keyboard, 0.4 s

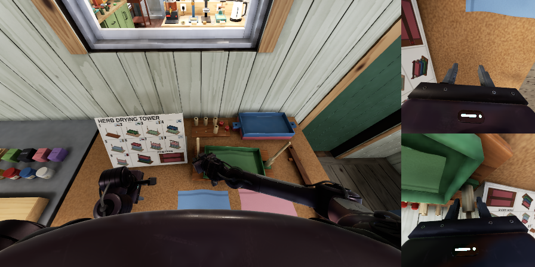R -12 664 311, -35 72 60, -87 0 -50, 40. L -251 611 131, 0 100 6, 0 6 -100, 48. Base. Head 0 54. Camera 742, 0 81 58, 100 0 0

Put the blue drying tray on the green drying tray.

R> d3 r6 s4
